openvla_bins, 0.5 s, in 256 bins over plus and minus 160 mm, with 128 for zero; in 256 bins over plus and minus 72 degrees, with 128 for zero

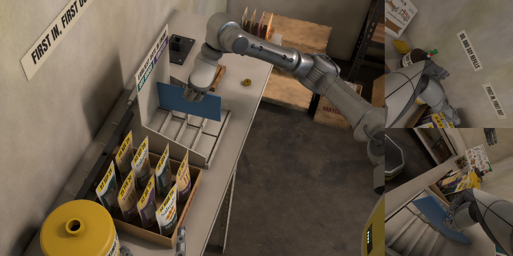R 9 -104 1451, -28 37 88, -30 84 -45, 0, tips 17 42 135, 23 57 132, 4 56 132, -11 59 131. L -79 235 968, -31 -77 56, 93 -38 -1, 104, tips 9 10 133, 25 -112 135, 7 -113 135, -11 -113 131. Base. Camera 1294, 0 -61 -79

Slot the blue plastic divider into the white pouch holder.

128 136 139 129 129 128 0 128 128 128 128 128 128 128 128 128 128 128 128 128 128 128 128 128 128 255 128 128 128 128 128 128 128 128 128 128 128 128 128 128 128
